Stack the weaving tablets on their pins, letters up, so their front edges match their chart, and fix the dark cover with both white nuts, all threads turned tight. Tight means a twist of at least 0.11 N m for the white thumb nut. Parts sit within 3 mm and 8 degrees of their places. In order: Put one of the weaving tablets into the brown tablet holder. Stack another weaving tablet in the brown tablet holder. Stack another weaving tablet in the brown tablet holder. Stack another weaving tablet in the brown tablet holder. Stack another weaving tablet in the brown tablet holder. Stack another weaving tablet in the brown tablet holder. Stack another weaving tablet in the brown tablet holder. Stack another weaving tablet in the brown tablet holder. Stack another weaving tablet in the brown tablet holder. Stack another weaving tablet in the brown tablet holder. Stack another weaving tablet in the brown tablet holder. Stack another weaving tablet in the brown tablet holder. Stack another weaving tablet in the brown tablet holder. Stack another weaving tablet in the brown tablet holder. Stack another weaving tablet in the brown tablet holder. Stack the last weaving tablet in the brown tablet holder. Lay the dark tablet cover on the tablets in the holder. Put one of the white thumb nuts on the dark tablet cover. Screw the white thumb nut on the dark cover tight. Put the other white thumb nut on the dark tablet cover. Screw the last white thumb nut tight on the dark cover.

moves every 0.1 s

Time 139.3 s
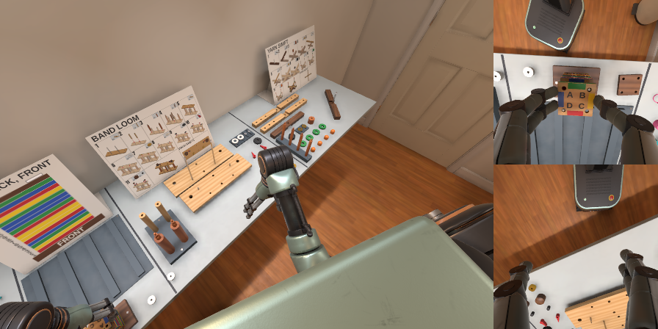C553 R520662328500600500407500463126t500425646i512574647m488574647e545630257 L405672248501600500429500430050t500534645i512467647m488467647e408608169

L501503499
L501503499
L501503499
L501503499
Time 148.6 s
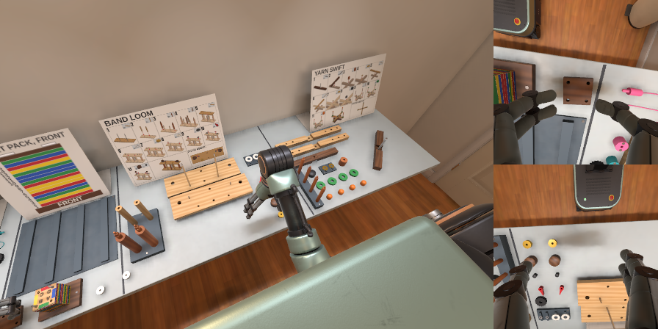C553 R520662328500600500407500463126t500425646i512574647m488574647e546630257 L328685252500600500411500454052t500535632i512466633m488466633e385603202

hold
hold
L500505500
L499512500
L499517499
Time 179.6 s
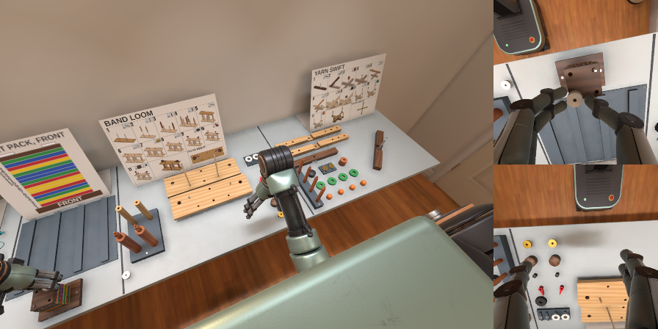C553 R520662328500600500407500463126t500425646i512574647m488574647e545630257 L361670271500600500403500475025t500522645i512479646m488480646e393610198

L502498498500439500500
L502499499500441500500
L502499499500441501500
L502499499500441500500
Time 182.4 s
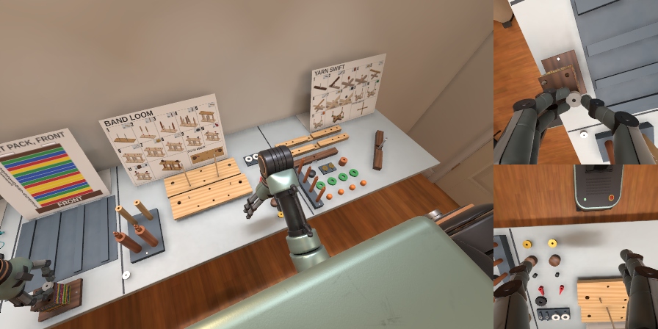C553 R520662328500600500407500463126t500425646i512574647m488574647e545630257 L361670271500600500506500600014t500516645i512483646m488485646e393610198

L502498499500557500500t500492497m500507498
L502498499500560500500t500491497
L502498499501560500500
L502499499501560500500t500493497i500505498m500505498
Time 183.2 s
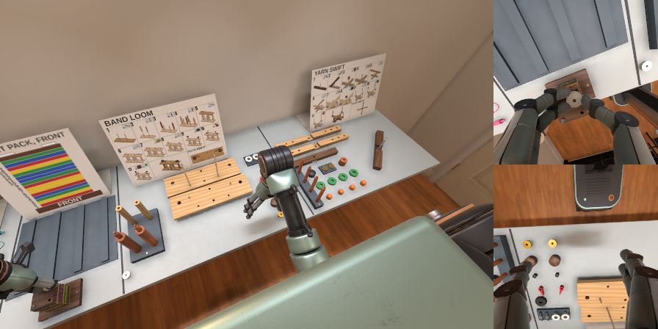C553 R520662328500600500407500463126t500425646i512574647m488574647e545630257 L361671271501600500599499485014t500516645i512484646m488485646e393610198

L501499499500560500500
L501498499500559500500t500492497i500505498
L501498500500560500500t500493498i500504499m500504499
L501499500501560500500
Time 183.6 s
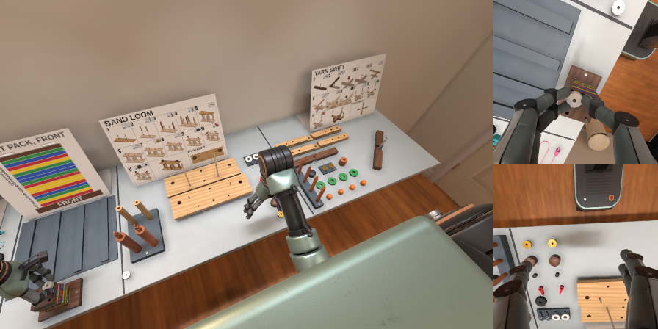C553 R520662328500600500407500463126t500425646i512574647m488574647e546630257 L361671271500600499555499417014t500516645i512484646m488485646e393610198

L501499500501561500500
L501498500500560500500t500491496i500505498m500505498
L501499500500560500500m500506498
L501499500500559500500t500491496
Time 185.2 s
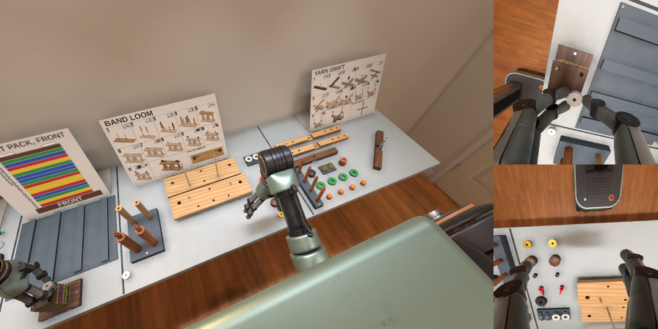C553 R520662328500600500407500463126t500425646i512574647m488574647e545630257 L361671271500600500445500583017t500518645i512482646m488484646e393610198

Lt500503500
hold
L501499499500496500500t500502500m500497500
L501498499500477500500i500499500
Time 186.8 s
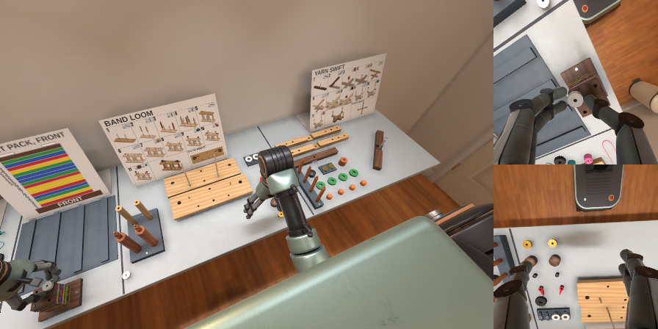C553 R520662328500600500407500463126t500425646i512574647m488574647e545630257 L361671271500600500493500400026t500522645i512479646m488479646e393610198

L502499499500440500500
L502499499500440500500
L502498500500441500500
L502498500500441500500
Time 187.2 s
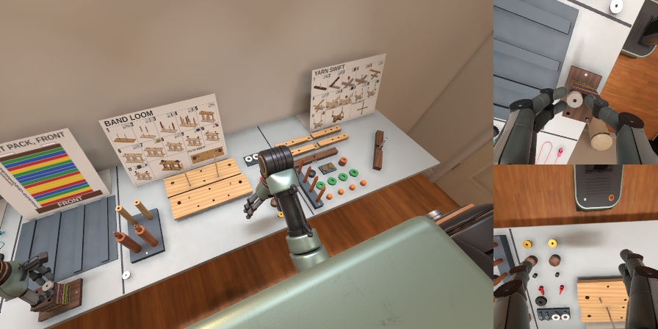C553 R520662328500600500407500463126t500425646i512574647m488574647e545630257 L361671271500600500570500428026t500522645i512479646m488479646e393610198

L502498500500440500500
L502499500500441500500
L502499500500440500500
L501499500500440501500
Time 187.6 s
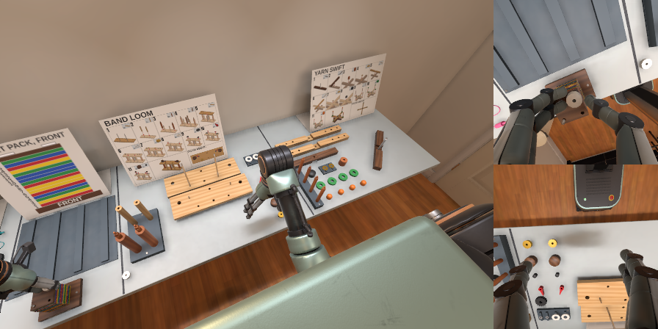C553 R520662328500600500407500463126t500425646i512574647m488574647e545630257 L361671271501600500600499502026t500522645i512479646m488479646e393610198

L501499500500440501500
L501499500500439500500
L501499500500440500500
L500498500500441500500
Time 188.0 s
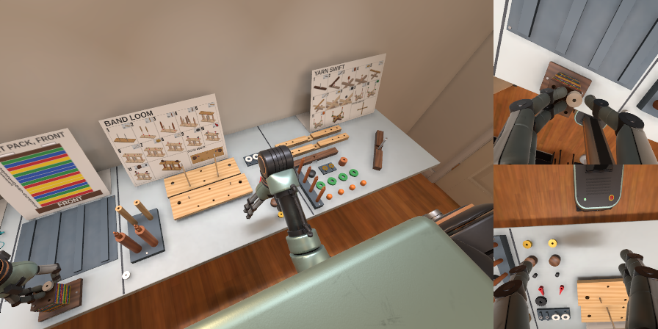C553 R520662328500600500407500463126t500425646i512574647m488574647e545630257 L361671271500600500565500576026t500522645i512479646m488479646e393610198

L500498500500442500500t500497500i500503500m500504500
L500498500500440500500t500496500i500504500
L501499500500445500500t500496500m500504500
L501499500500464500500t500496500i500504500m500504500
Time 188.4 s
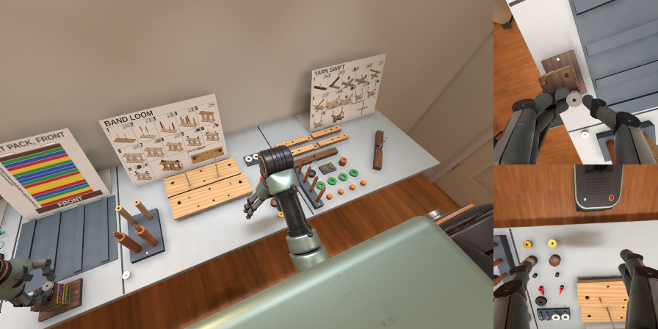C553 R520662328500600500407500463126t500425646i512574647m488574647e545630257 L361671271500600500492500600018t500518645i512482646m488483646e393610198

L501499499500484500500t500501500i500499500m500499500
Lt500498499i500501499m500502499
Lt500494498i500504499m500504499
L501499500500504501500i500505499m500505499
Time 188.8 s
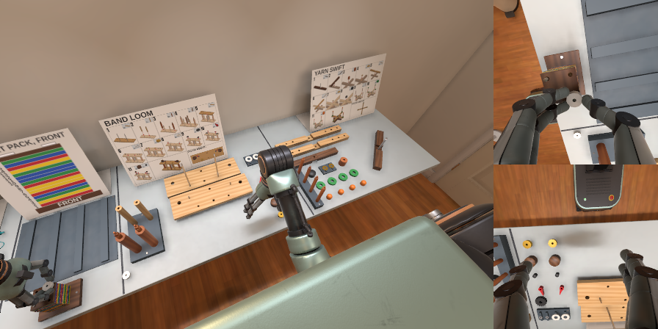C553 R520662328500600500407500463126t500425646i512574647m488574647e545630257 L361671271500600500486500599016t500517645i512483646m488484646e393610198

L502499500500524501500t500494498
L502498499500545500500t500494498i500505499m500505499
L502499499500557500500i500506498
L502499499500558500500
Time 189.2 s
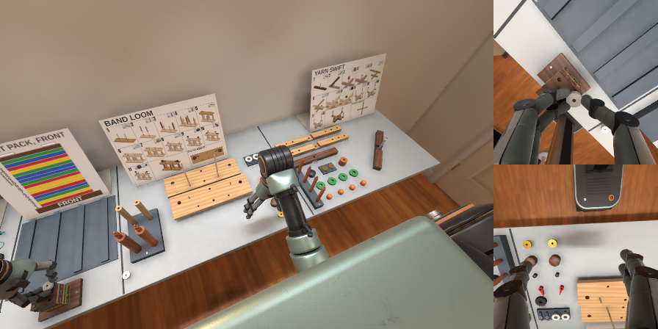C553 R520662328500600500407500463126t500425646i512574647m488574647e545630257 L361671271500600500545500589014t500516645i512484646m488485646e393610198

L502499499500560500500t500494498
L502498499500561500500
L501499499500560500500
L501499499500559500500
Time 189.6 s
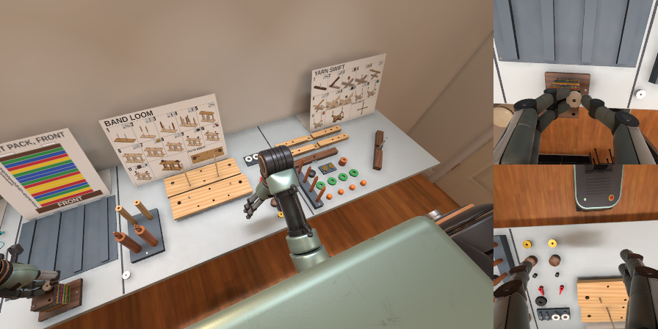C553 R520662328500600500407500463126t500425646i512574647m488574647e545630257 L361671271500600500597500526014t500516645i512484646m488485646e393610198

L501498499500560500500
L501498499501558500500t500493498i500506499m500506498
L501499499501560500500t500494498i500505499m500505498
L501499499500561500500
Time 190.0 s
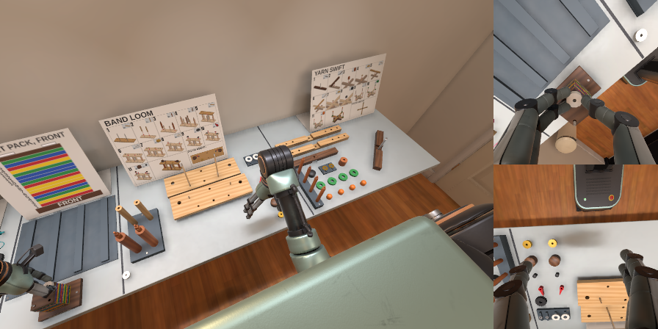C553 R520662328500600500407500463126t500425646i512574647m488574647e545630257 L361671271500600500585500447014t500516645i512485646m488486646e393610198

L501499500500561500500
L501499500500560500500i500504499m500504499
L501499500500559500500
L501499500500560500500t500492497i500505498m500505498
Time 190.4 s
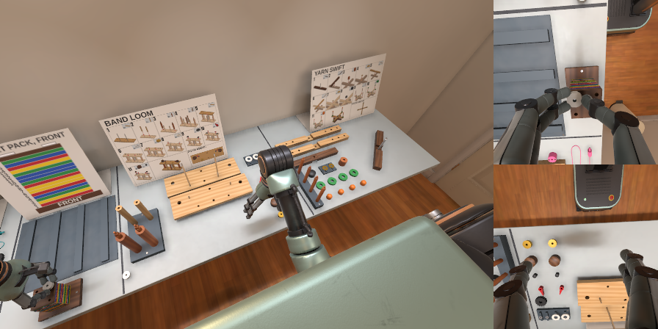C553 R520662328500600500407500463126t500425646i512574647m488574647e545630257 L361671271500600500517500401014t500516645i512485646m488486646e393610198

L501499500500559500500t500491497i500506498m500506498
L501499500500560500500
L501499500500559500500
L501499500500559500500
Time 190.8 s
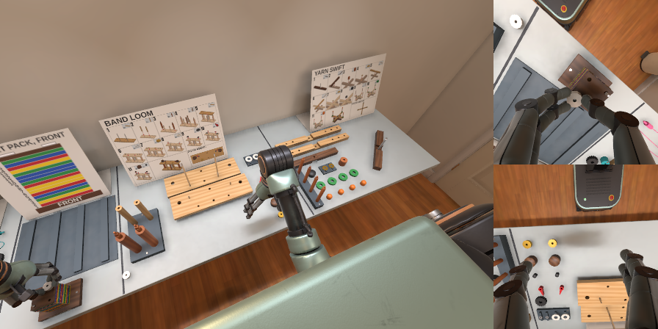C553 R520662328500600500407500463126t500425646i512574647m488574647e546630257 L361671271500600500438500421014t500516645i512485646m488486646e393610198

L501499500500560500500
L501499500500559500500
L502499501500558500500t500493498i500504499m500504499
L502499501500559500500t500495498i500503499m500503499
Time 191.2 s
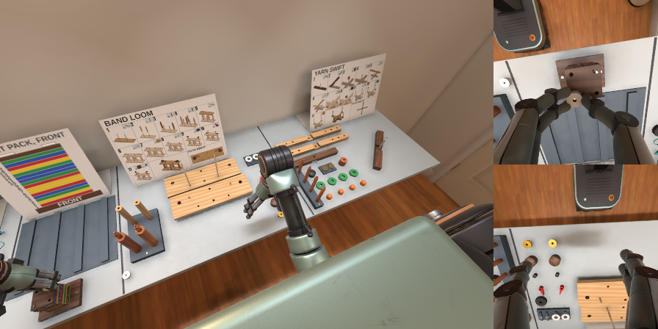C553 R520662328500600500407500463126t500425646i512574647m488574647e545630257 L361671271500600500400500492014t500516645i512485646m488486646e393610198

L502499500500560500500t500494498
L502499500500560500500t500495498i500503499m500502499
L502499500500559500500t500498500i500501500m500501500
L502499500500555500500t500501500i500499500m500499500
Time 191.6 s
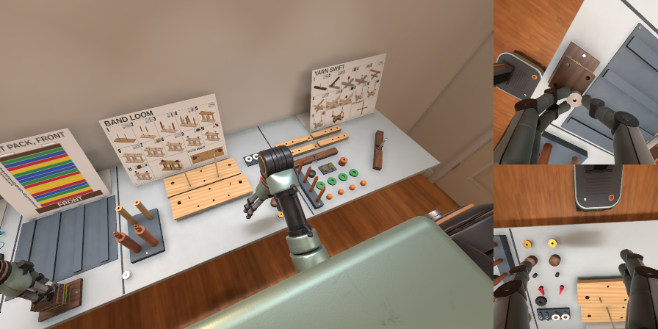C553 R520662328500600500407500463126t500425646i512574647m488574647e545630257 L361671271500600500428500569015t500517646i512484646m488485646e393610198

L502499500500536500500t500502500i500498500m500498500
L501499500500515500500t500503500i500497500m500496500
Lt500504500i500497500m500496500
Lt500503500
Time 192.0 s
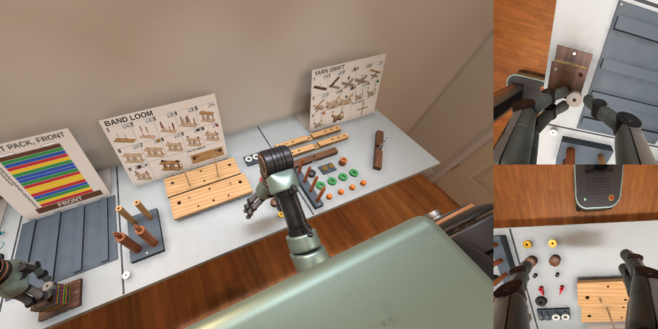C553 R520662328500600500407500463126t500425646i512574647m488574647e545630257 L361671271501600500445501584022t500521646i512481646m488482646e393610199

L501498499501496501500m500497500
L501498499501478501500i500499500
L501498499500459500500i500499500
L501499499500448500500
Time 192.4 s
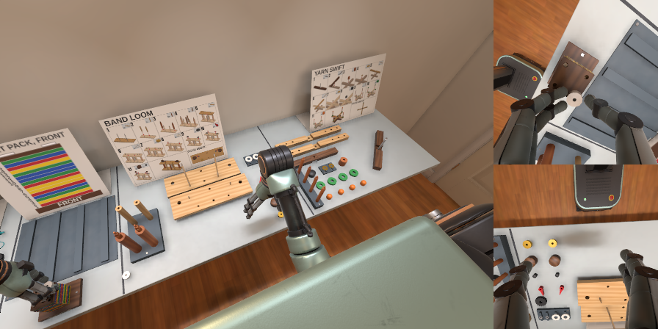C553 R520662328500600500407500463126t500425646i512574647m488574647e545630257 L361671271500600500418500558025t500522646i512480647m488480646e393610198

L501499499500446500500m500499500
L501499498500445500500
L501499498500445500500
L501499498500446500500
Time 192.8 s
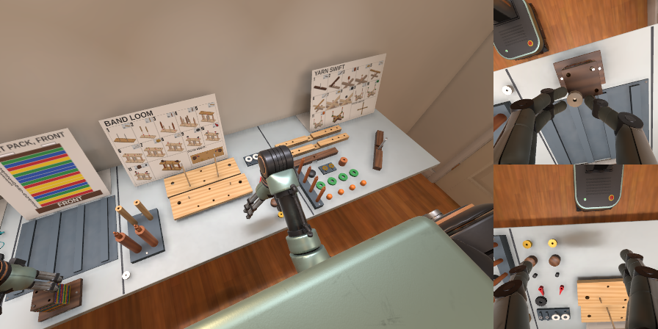C553 R520662328500600500407500463126t500425646i512574647m488574647e545630257 L361671271500600500401500485025t500522646i512479647m488479646e393610198

L502499499500446500500
L502499499500445500500
L502499499500446500500
L501498499500445500500
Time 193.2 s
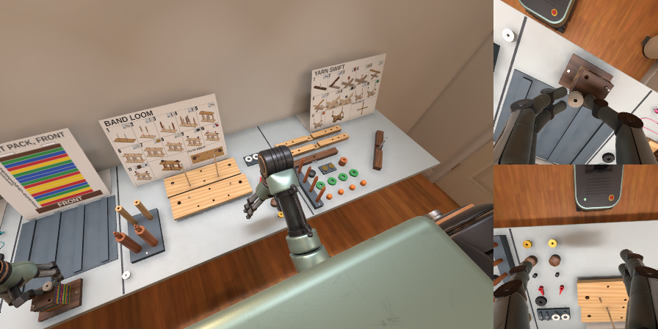C553 R520662328500600500407500463126t500425646i512574647m488574647e545630257 L361671271500600500439500420025t500522646i512479647m488479646e393610198

L502498498500445500500
L502499499500446500500
L502499499500446500500
L502499500500446500500
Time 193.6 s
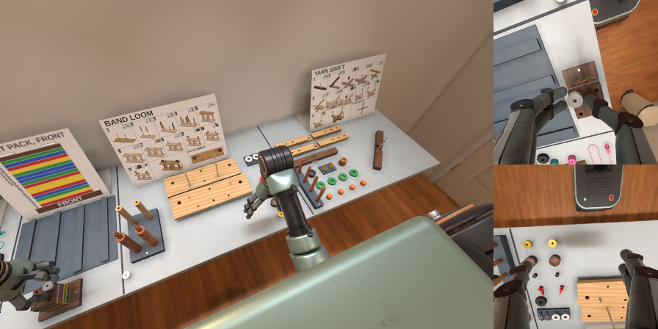C553 R520662328500600500407500463126t500425646i512574647m488574647e545630257 L361671271500600500512500401025t500522646i512479647m488479646e393610198

L502498500500446500500
L502499500500445500500
L502499500500445500500t500496500i500504500m500504500
L502499500500445500500t500495500i500505500m500510500
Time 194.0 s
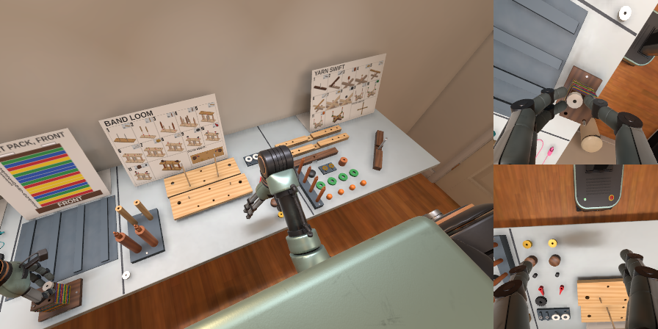C553 R520662328500600500407500463126t500425646i512574647m488574647e545630257 L361671271501600500577499436022t500520646i512481647m488481646e393610198

L501498500500449501500t500495500
L501498499500467501500t500495500i500505500m500505500
L502499499500486500500t500500499i500505500m500499499
Lt500498499i500502500m500502499
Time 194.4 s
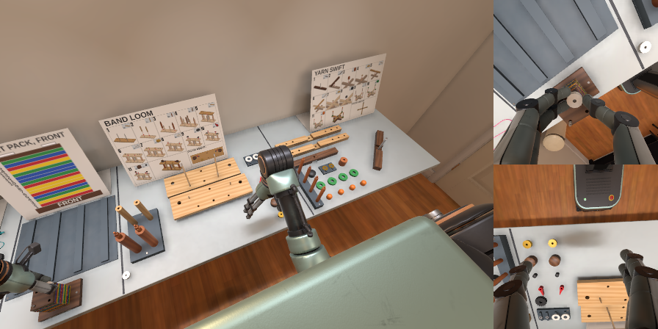C553 R520662328500600500407500463126t500425646i512574647m488574647e545630257 L361671271500600500596500471017t500518646i512485647m488483647e393610198

Lt500489496i500506497m500510496
L501499499500503500500t500482493i500511495m500516495
L501499499500520500500t500481492i500513494m500517494
L501498499500539500500
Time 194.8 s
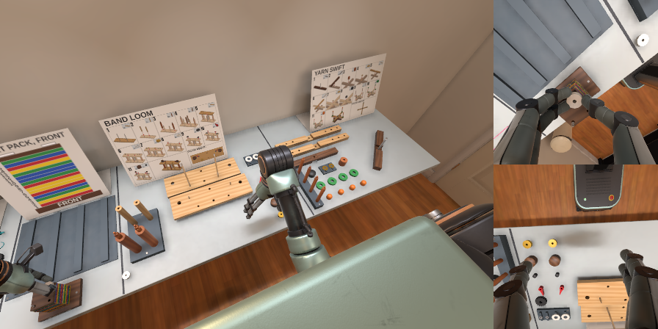C553 R520662327500600500407500463126t500425646i512574647m488574647e545630257 L361671271501600500589499454014t500516645i512486646m488485647e393610198

L501498498500551500500t500483492
L500498499500553500500i500511496m500515494
L500498499501552500500t500483493
L500498499501553500500
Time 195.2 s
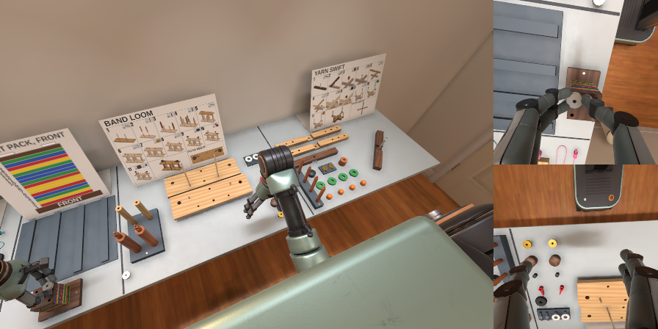C553 R520662327500600500407500463126t500425646i512574647m488574647e545630257 L361671270501600500535500406014t500516645i512486646m488485647e393610198

L500498499500553501500t500481491i500513495m500517493
L500499500500552501500t500480491i500514494
L500498500500552500500t500479490i500515494m500518493
L500498500500553500500t500478489m500519492
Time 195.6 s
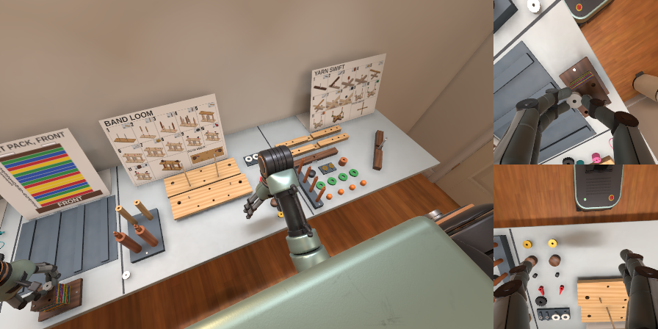C553 R520662328500600500407500463126t500425646i512574647m488574647e545630257 L361671270500600500463500407013t500516645i512486646m488485647e393610198

L500498501500553500500t500477489i500516493
L500498501500552500500
L501498501500553500500
L501498500500552500500
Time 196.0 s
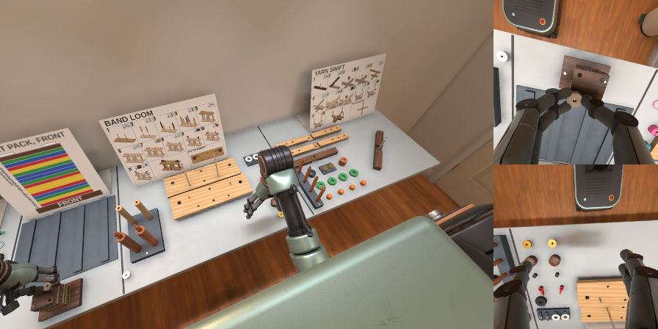C553 R520662328500600500407500463126t500425646i512574647m488574647e545630257 L361671271500600500410500456012t500516645i512486646m488487646e393610198

L502498500500546500500
L502498500500541500500
L502498500500538500500t500479490m500517493
L502498500500537500500
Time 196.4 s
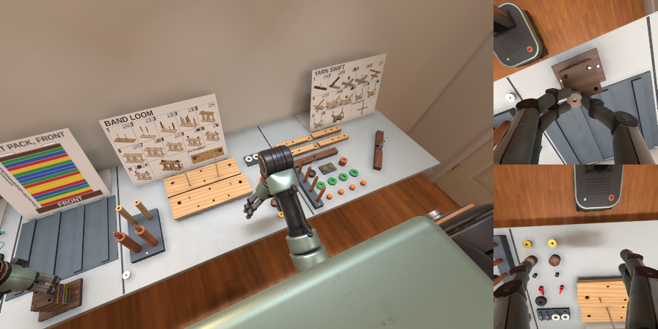C553 R520662328500600500407500463126t500425646i512574647m488574647e546630257 L361671271500600500401500512012t500516645i512486646m488487646e393610198

L502498500500537500500
L501498500500534500500
L501498500500523500500m500514494
hold
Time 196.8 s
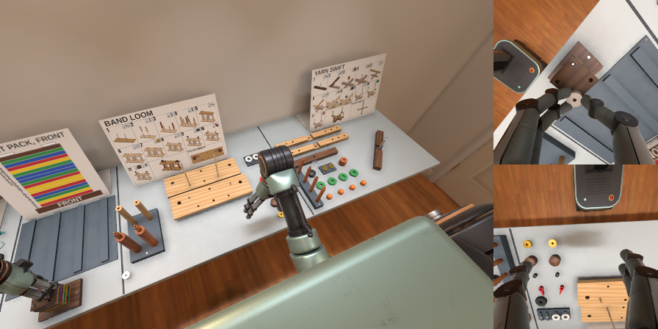C553 R520662327500600500407500463126t500425646i512574647m488574647e545630257 L361671271500600500413500549011t500515645i512486646m488488646e393610198

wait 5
L501497499t500480490i500516493
hold
hold
L501497499501512501500
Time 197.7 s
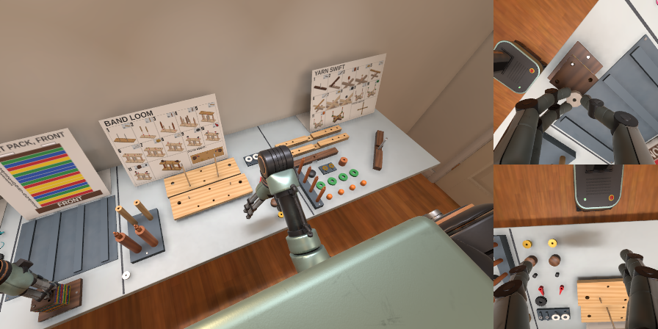C553 R520662327500600500407500463126t500425646i512574647m488574647e546630257 L361671271500600500413500550011t500515645i512485646m488488646e393610198

L501497499501521501500
L501498499500517500500
L501498499
L501497499500502500500
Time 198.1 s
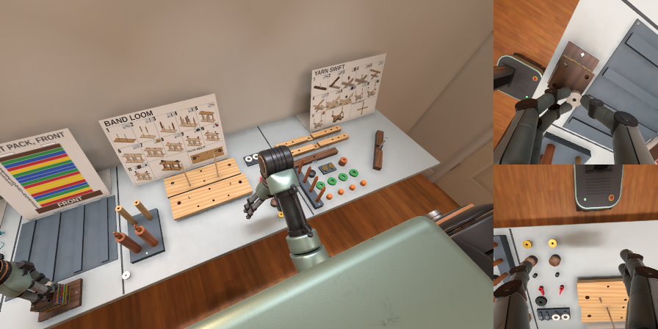C553 R520662327500600500407500463126t500425646i512574647m488574647e545630257 L361671271500600500424500565011t500515645i512485646m488488646e393610198

Li500518493
L501498499500503500500
L501498499500512500500
L501497499500520501500
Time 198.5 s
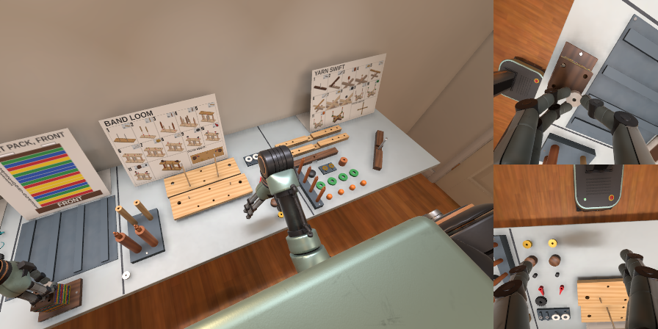C553 R520662327500600500407500463126t500425646i512574647m488574647e545630257 L361671271500600500431500572011t500515645i512485646m488488646e393610198

L501497499500516501500
L501498499500508500500
hold
Lt500481491i500520491m500512495
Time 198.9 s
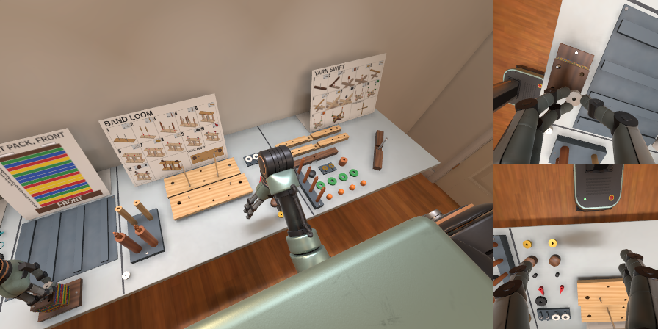C553 R520662327500600500407500463126t500425646i512574647m488574647e545630257 L361671271500600500439500579012t500515645i512484647m488489646e393610198

hold
L500498498500507500500
L500498498500513500500
L500498498500511501500
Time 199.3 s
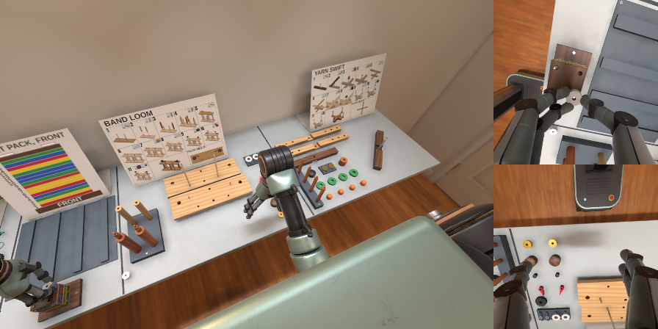C553 R520662327500600500407500463126t500425646i512574647m488574647e545630257 L361671271501600500447500585011t500515645i512483647m488491646e393610198

Lm500509496
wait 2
Lt500491496i500511496m500504498
Lt500501500i500501500m500501500
Lt500502500i500499500m500499500
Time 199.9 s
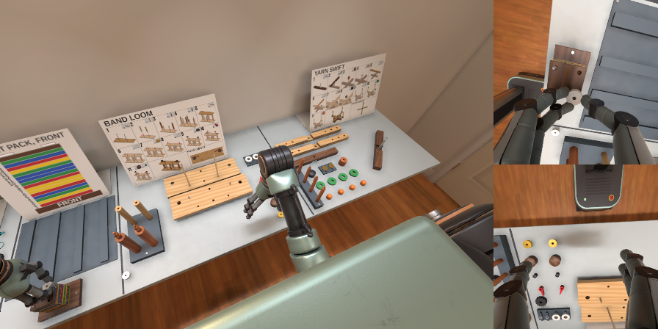C553 R520662327500600500407500463126t500425646i512574647m488574647e545630257 L361671271500600500449500586013t500516645i512482647m488490646e393610198

Lt500502500i500498500m500497500
Lt500503500i500497500m500496500
Lt500505500i500496500m500490500
Lt500504500m500489500
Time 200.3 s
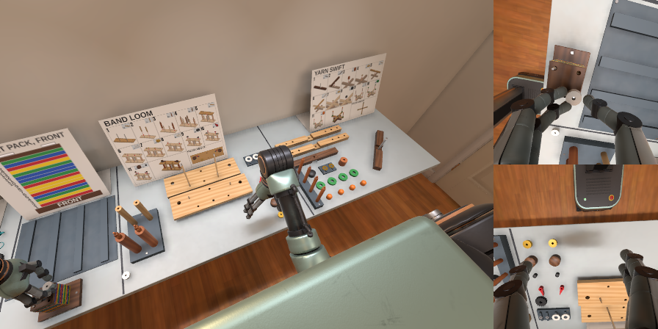C553 R520662327500600500407500463126t500425646i512574647m488574647e545630257 L361671271500600500449500586022t500521645i512479647m488485646e393610198

Li500500499m500489500
Lm500492500
Lm500499500
L503492500
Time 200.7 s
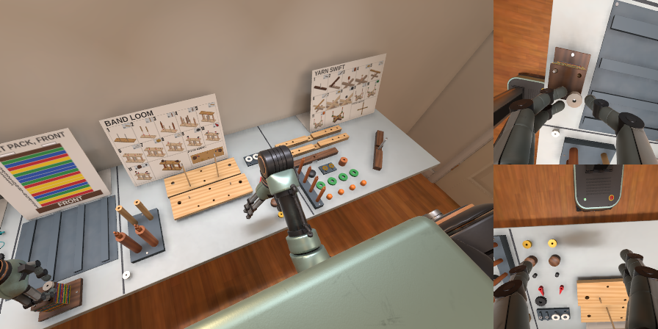C553 R520662328500600500407500463126t500425646i512574647m488574647e546630257 L361671271500600500449500586027t500522645i512479646m488477646e393610198

L504481500500502500500m500503500
L511470501500501500500t500502500i500498500m500500501
L522463504500498500500
L534465507500492500500m500499500
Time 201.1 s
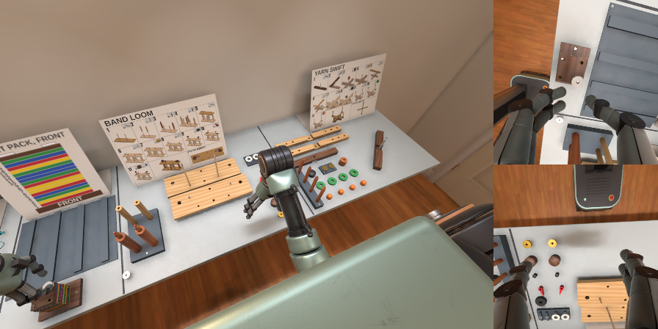C553 R520662328500600500407500463126t500425646i512574647m488574647e546630257 L367659273500600500448500585029t500523645i512478646m488477647e390607197

L544472510501487500500
L550485511503482499500
L553495511505478497500
L552505510506473497500
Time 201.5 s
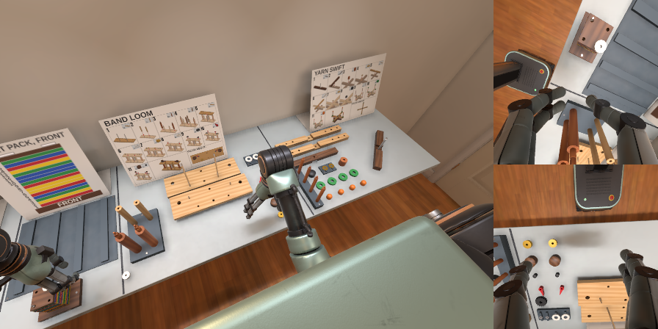C553 R520662327500600500407500463126t500425646i512574647m488574647e545630257 L386654277501600505427497568029t500524645i512477646m488477646e397614198

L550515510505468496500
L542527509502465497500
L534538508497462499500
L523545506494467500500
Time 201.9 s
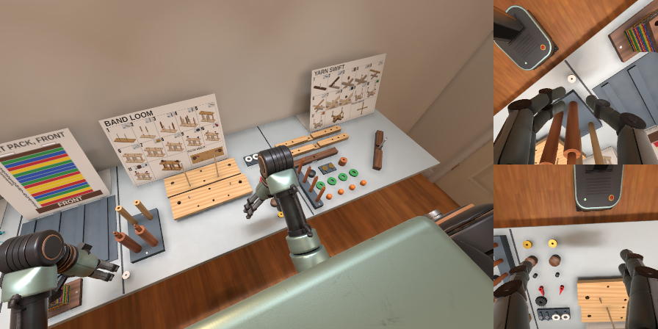C553 R520662328500600500407500463126t500425646i512574647m488574647e545630257 L402666281500600506403499525029t500524645i512477646m488477646e420626202

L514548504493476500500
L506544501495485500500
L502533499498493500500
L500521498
